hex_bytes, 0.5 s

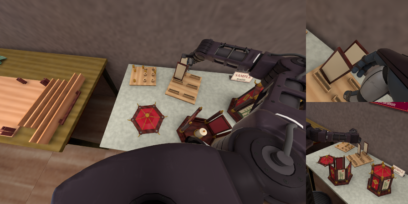R 221 454 492, -1 100 -1, 17 1 99, 34, tips 12 16 105, 20 63 106, 6 63 105, -8 34 55, -18 32 50. Base. Camera 693, 0 88 47, 100 0 0

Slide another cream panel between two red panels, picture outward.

957B268BC7F67F7B8F932800800800800800800800800800800800800800800800800800800
